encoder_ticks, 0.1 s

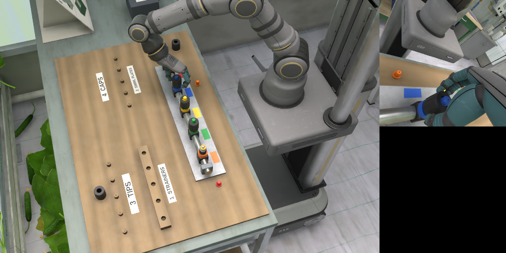R joints 24 30 4 89 12 96 -159, 393 -98 93, 0 0 -100, -72 70 0, 36, tips 12 15 105, 20 63 105, 5 63 105. Torso joints 511. Base. Camera 626 767 1135, -17 -54 -82, -95 30 0
2325,2389,2092,3060,2189,3135,241,36,12,15,105,20,63,105,5,63,105,511,0,0,2048

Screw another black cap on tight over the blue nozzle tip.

2320,2391,2097,3055,2171,3142,219,36,12,15,105,20,64,105,5,63,105,511,0,0,2048
